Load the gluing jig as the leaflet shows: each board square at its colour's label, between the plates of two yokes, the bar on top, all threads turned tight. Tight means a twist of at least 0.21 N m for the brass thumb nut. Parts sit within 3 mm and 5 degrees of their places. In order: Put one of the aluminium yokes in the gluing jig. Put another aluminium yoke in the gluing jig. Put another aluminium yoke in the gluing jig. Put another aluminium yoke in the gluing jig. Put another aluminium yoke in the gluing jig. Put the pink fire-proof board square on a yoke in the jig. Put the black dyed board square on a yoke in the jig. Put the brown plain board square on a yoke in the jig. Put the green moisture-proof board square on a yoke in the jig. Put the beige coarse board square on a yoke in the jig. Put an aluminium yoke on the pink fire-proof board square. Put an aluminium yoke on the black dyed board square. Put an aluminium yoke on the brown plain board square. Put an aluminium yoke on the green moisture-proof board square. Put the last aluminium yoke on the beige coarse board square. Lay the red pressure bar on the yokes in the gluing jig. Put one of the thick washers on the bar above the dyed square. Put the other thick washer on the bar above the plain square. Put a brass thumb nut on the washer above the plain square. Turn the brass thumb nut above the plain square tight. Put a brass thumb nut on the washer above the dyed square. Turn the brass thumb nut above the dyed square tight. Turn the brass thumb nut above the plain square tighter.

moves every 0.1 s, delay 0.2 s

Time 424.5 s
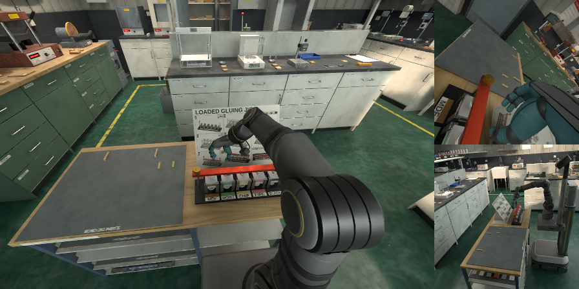C542 R499615356500600501403500523037t512514604i518564605m503564606e532552277

R456511487500476501500
R467514491
R482511496
R492506498
hold
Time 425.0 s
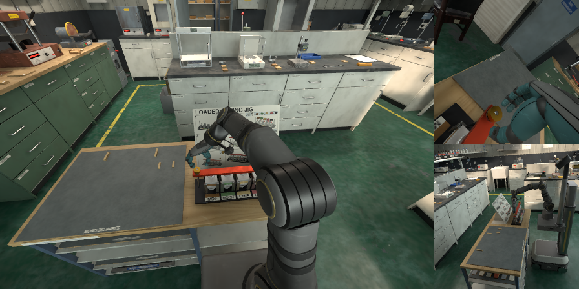C542 R484617355500600500401500487037t512514604i518564605m503564606e529553288

hold
hold
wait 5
R501505501t500501500m500499499
R501510501t501507500i500496500m500497499
R501513501t500502500i500499500m500498500
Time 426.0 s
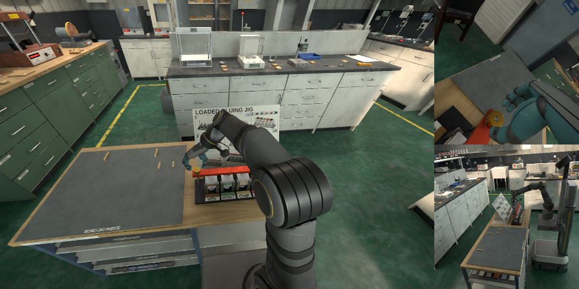C542 R480620350500600500401500487037t512514604i518564605m503564606e526554284

R501512500t500505500i500497500m500498500
R501508500t501513497i500491498m500495499
Rt500499500i500499500m501500500
Rt500496501m500501501
Rt500493501i500504501
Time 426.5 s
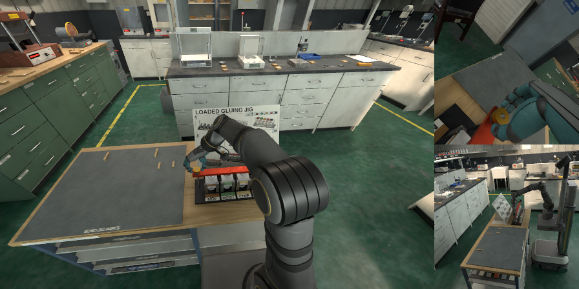C542 R483623354500600500401500487024t513522603i518558604m503560604e529553289

Rt500496501
Rt500499500
Rt500506500i500496500m500494499
hold
Ri500495500m500494500
Rt500505500i500496500m500495500
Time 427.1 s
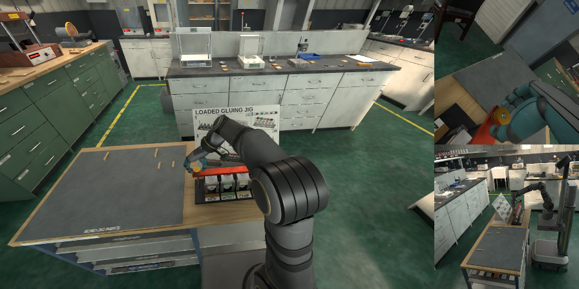C542 R480624350500600500401500487028t513519605i518560605m503559605e526555285

Rt500499500i500495500m500498500
Rt500505499i500497499
Rt501515495i500492497m500496498
Rt502525491i499487495m501493497
R501500500500509500500t503525491i499485495m501492497
R500500500500525500500t503524491i499484495m501492497
R500500500500541500500
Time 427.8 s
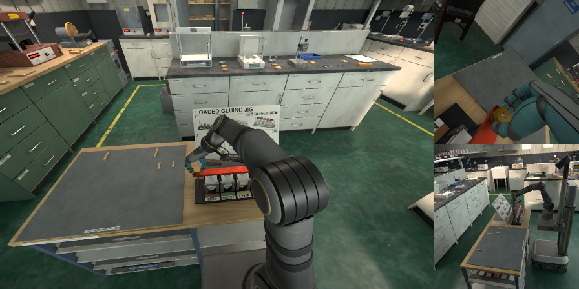C542 R483623354500600500401500487019t513524604i518556605m503555605e529553289

R500499500499550500500m500492497
R500499500500544500500t503524491
R500499500500528500500
hold
hold
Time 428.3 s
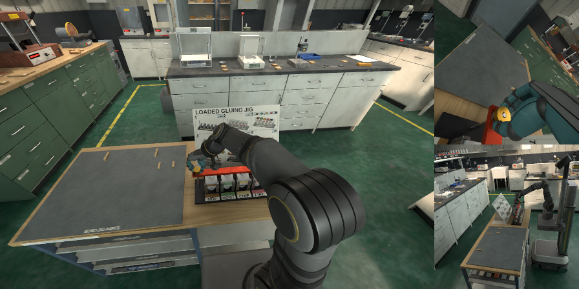C542 R480625350500600500408500540019t512524604i518556605m503555605e531551273

hold
hold
R501500501500517500500
R501500501499534500500
R501500501500546500500
R500500501500548500500
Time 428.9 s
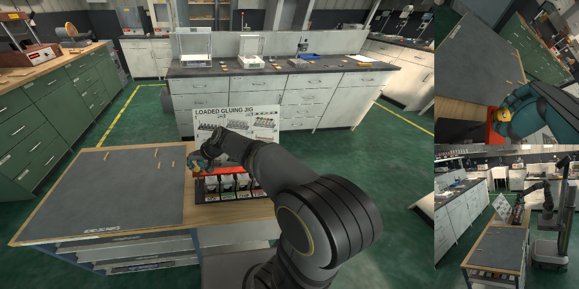C542 R480625350500600500415501552019t512524604i518556605m503555605e533551270

R500500501501544500500
R500500501501532501500
hold
hold
hold
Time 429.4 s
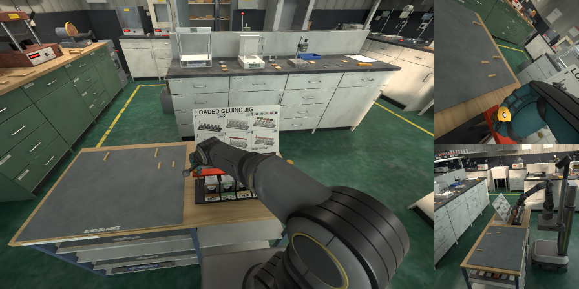C542 R480625350500600500458500591019t512524604i518556605m503555605e534550266

Rt505524491
hold
R501500501499509499500
R501500501499524499500
R500500501499540500500
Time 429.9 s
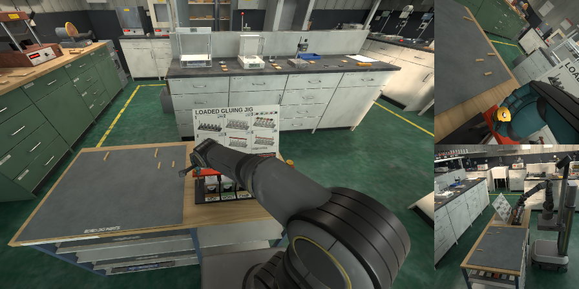C542 R480625350499600500461500592019t512524604i518556605m503554605e534550266

R501500501500552500500
R501499501501554500500
R501499501502540500500
hold
hold
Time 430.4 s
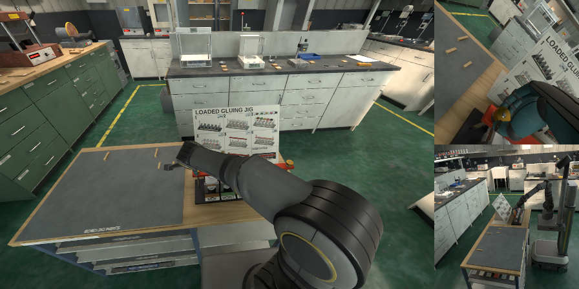C542 R480625350500600499518501598019t513524604i518556605m503554605e528551271

hold
hold
R501500501499520500500
R501500501499539500500
R501500501499556500500
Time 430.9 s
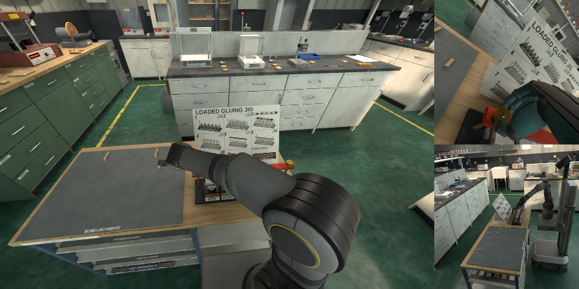C542 R480625350499600500532500595019t513523604i518556605m503554605e527552273

R501500501500557499500
R501500501500542499500
hold
R502499500500508500500
hold
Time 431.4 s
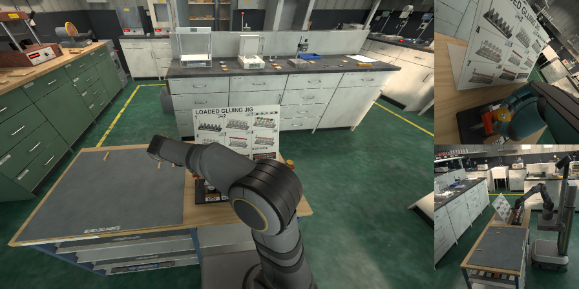C542 R483623355500600500583500556019t511523604i518555605m503554605e520555288

R502499500500501500500t507524491
hold
hold
R502500501500524500500
R502500501500543500500
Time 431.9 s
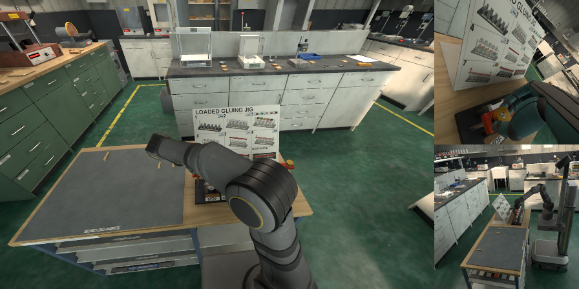C542 R483623355500600500584500554019t512523604i518555605m503554605e519555288

R501500501500543500500
R502500501500527500500
hold
hold
hold
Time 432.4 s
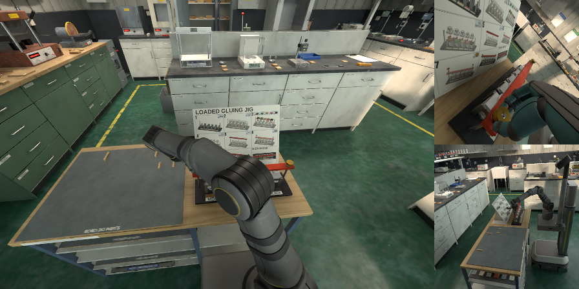C542 R483623355500600500599500516019t512523604i518555605m503554605e514561295

R502499500500522500500
R502499500500539500500
R502500500500540500500
Rt508525491
hold
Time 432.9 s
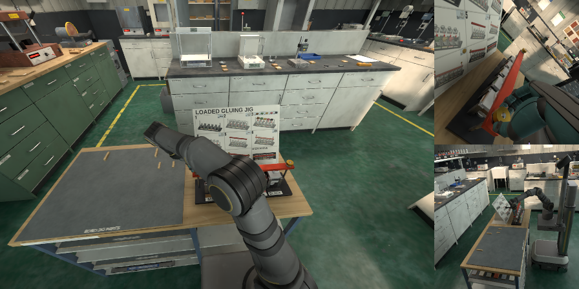C542 R480625350500600501599500485019t511523604i518555605m503554605e507566295

hold
hold
R501499500499500500500t508520494i499489497m500495498
R501499500499499500500t503507498i500496499m500498499
R501500500500496500500t500499500i500501500m500501500
R501500500500492500500t500499500i500501500m500501500
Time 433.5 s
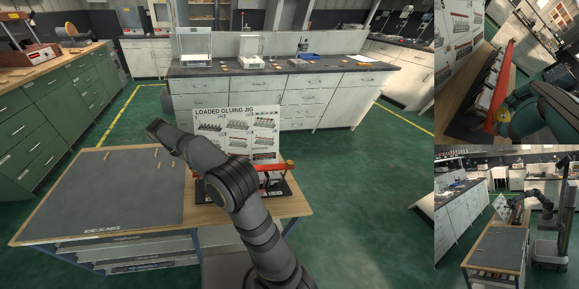C542 R483623355500600500598500479019t510522604i518555605m503554605e510566301

R501500500500483500500t500499500i500502500m500502500
R501499500500473501500t501498500i500502500m500503500
R501499500500458501500t501497500i500504500m500504500
R501499500500446501500t500496500i500503500
R500499500500438500500t500498500i500501500
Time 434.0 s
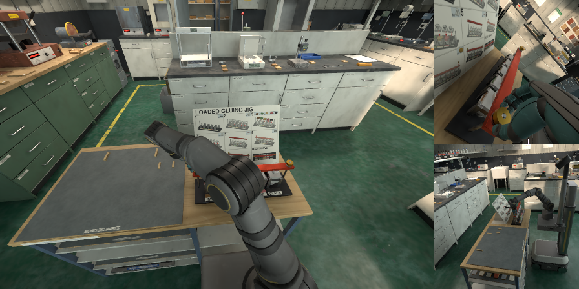C542 R483623355500600500600500505026t511519604i518558605m503558605e512562296

R500499500500436500500t501500500m500501500
R500499500500435500500t502501500i499500500
R500499500500435500500
R501499500501435500500
R501499500501436500500i500501500
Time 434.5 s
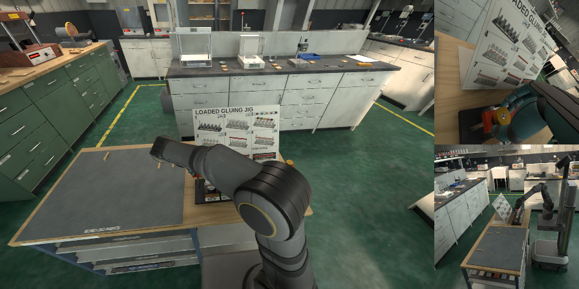C542 R480625350500600499558501582029t512518604i518559605m503560605e523553278

R501499500500439501500
R501499500500442501500
R500499500500446501500
R501499501500450501500
R501499502500454501500
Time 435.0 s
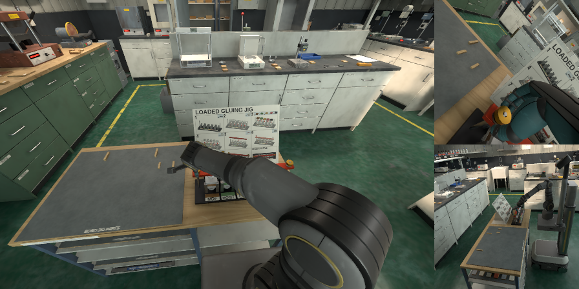C542 R480625350501600499475501597030t512518604i518561605m503560605e533551267

R501498503500465501500
R500498503501479501500
hold
hold
hold
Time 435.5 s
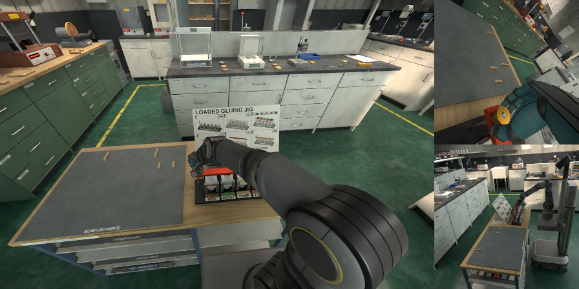C542 R480624350500600500435500576030t512518604i518560605m503560605e534551268

hold
Rt500504500i500497500m500497500
Rt500505500i500495500m500495500
hold
Rt500504500i500495500m500495500
Rt500499500i500501500m500495500
Rt501506499i500496499m500499500
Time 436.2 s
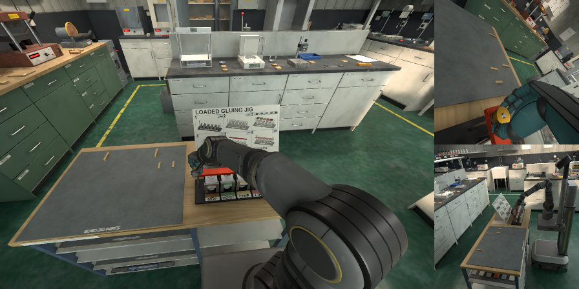C542 R480624350500600500435500576022t512520605i518557606m503554606e534551268

Rt502516495i500490497m500496498
Rt502523493i499486496m500495497
R501500500500504500500t502518494i499489496
R501501500499517500500t502519494i499487496m501494498
R500501501499531500500
R500501501499541500500t503519494
R500501501500546500500t505521493i499485495m500492497
R501501502501539500500t508524492i499484495m500490496
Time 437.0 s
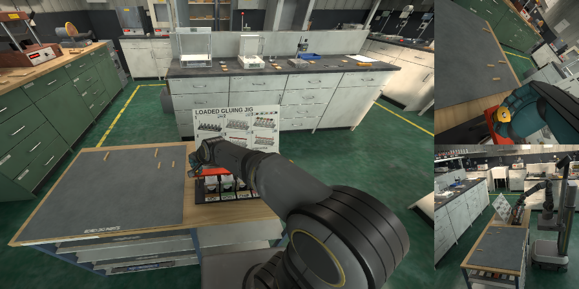C542 R480625350500600499452501588019t509523604i518555605m504555605e534550267

R502500502502525500500t511524491
R502501502501512500500
Rt513525491i498486495
hold
Rt514526490
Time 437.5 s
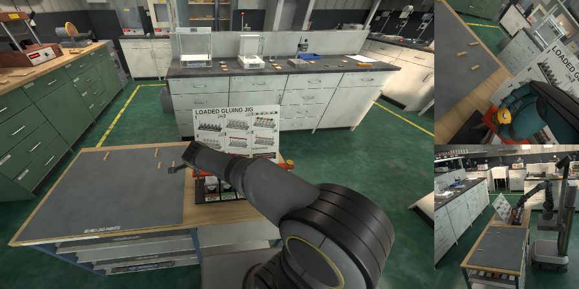C542 R479625350500600500490500599018t506523604i519553605m504555605e532551268

R502501501500504500500
R502501501500516500500t515526490
R502500501500527500500
R501500501500525500500
R501501501500516500500t515526490i498485494
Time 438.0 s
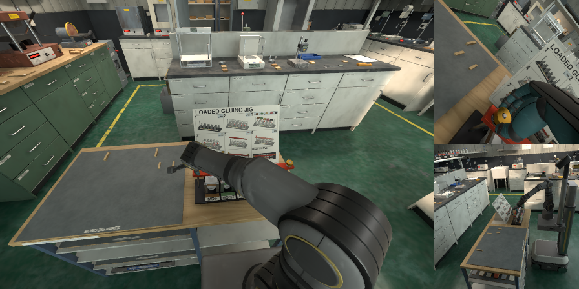C542 R479625350500600500498500600018t508523604i519554605m504555605e531551269

hold
hold
Rt516527489
hold
R501501501499510500500
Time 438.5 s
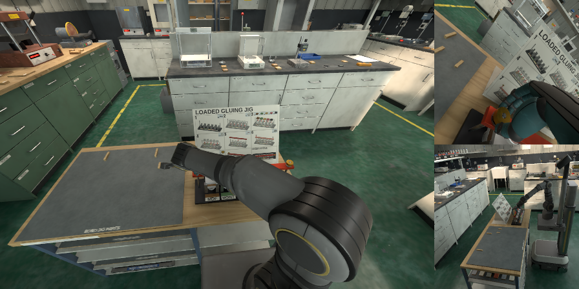C542 R479625350500600501516500599018t508523604i519554605m504555605e529551271

R501501501499524500500
R501501501500528500500
R501501501500522500500
hold
Rt510525490
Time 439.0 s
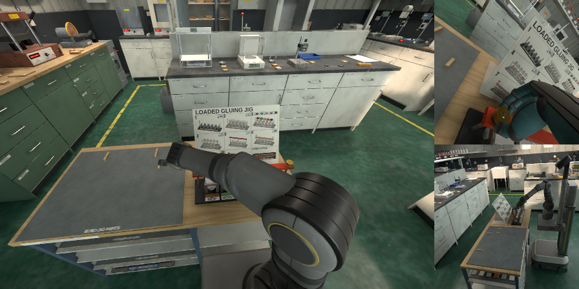C542 R479625350499600500536500593019t509523604i519554605m504555605e526552274

hold
Rt500519492m500489495
Rt496508497i499491497m500493497
Rt498492504i500499500m500499500
Rt499487505i500503501m500503501
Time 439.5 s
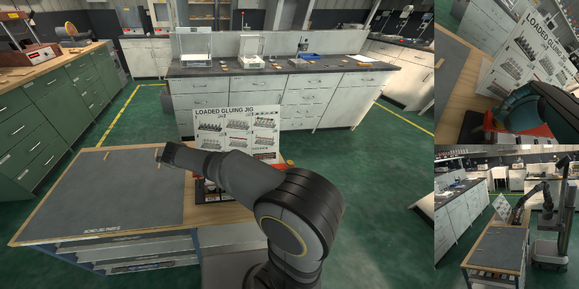C542 R483623355499600500542500591000t526543597i518549603m503552604e529551279

Rt499487505i500504501m500504501
R502500497t498487504i500503500m500504500
Rt497487504i500503500m500504500
Rt496483505i500504500m500504500
Rt495481505
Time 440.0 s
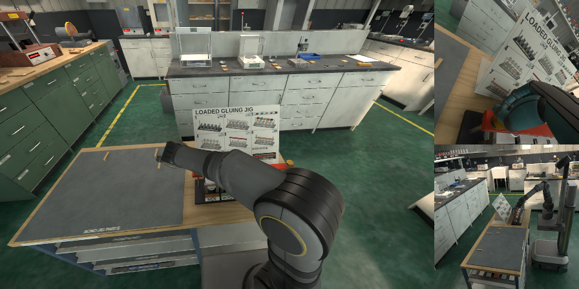C542 R483623355499600500542500591002t529540598i519553605m503556605e528551279

Rt494478506i500501500
Rt493476506
Rt493475506
Rt492473506
Rt491471506
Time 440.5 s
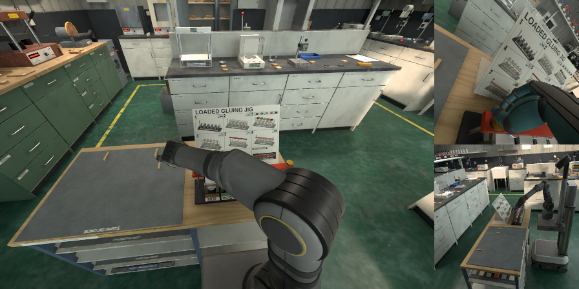C542 R483623356499600500543500590009t528536599i519556605m503560605e528551279

Rt490470505
Rt489468505
Rt489467505
Rt488466505
Rt487465504
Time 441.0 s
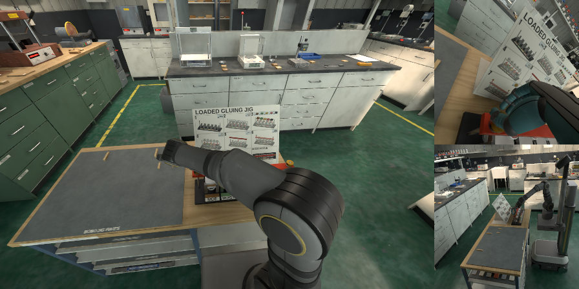C542 R483622356499600501543500590013t528532600i519556605m503560605e528551279

Rt487464503
hold
Rt494495500i500501500
Rt503516500i500502500
Rt505521500
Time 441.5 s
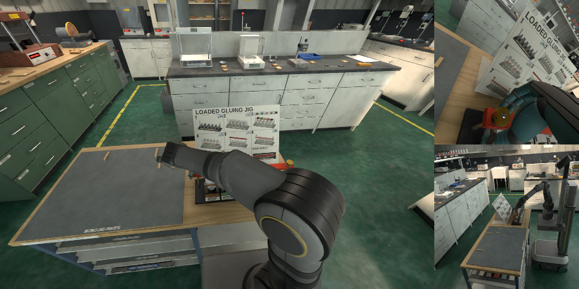C542 R480625351500600500542500591046t516500604i519557605m503560605e526552275

Rt503515499
Rt498507500i499501501
Rt495502500
R500500501500499500500t495499500i499501500
R501500501500497500500t496499500
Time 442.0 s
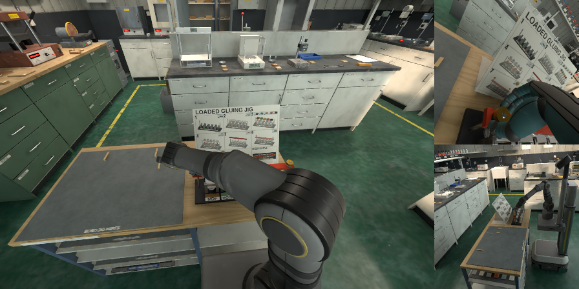C542 R480625350500600500542500591027t517520604i518559605m503560605e526552275

R501500501500495500500i500501500
R501499500500492500500
R501499500500483500500
R501499500500475500500
R501499501500474500500m500501500
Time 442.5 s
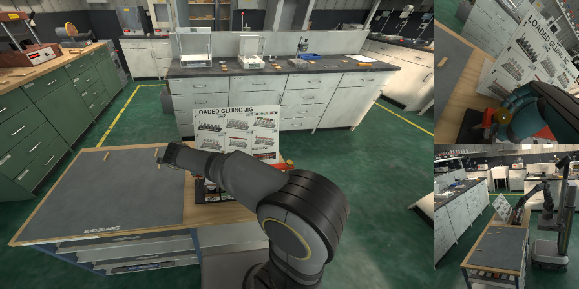C542 R480625350500600500534500594029t514519604i518560605m503560605e527552273

R500499501500480500500
R500500501500489500500t499500500
hold
R501500500
hold
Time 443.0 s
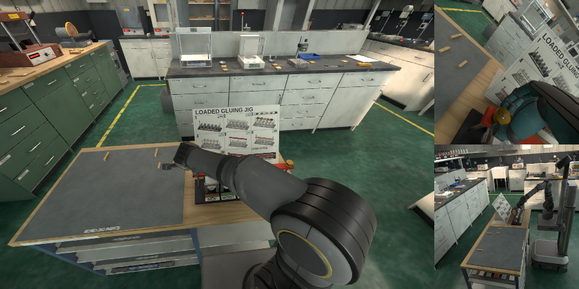C542 R480625351500600500508500600029t513518604i518560605m503560605e530551270

R501499500500500501500
hold
hold
hold
Rt500504500i500495500m500496500
hold
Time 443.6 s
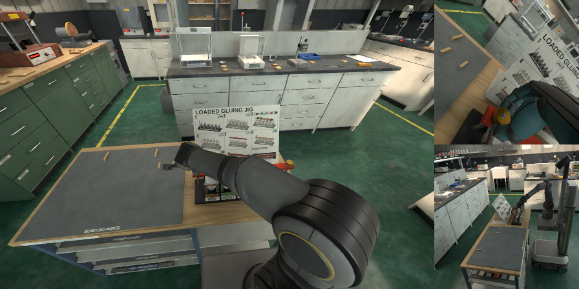C542 R480625350500600500508500600029t513518604i518560605m503560605e530551269

Ri500494500m500496500
Rt500499500i500499499m500496500
Rm500496500
Rm500496500
Rt500505499i500496499m500499499
Rt501514497i499490498m500497498
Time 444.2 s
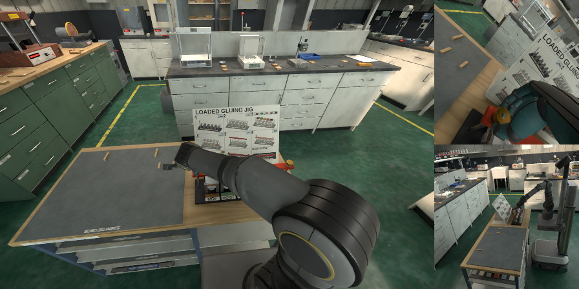C542 R480625351500600500508500600024t513519604i518557605m503555605e530551269

Rt502522494i499486496m501494497
Rt501517495i499489497m501495498
R501500501500511500500i499488496m501494498
R501500501499532500500m500494498
R501500501500540500500
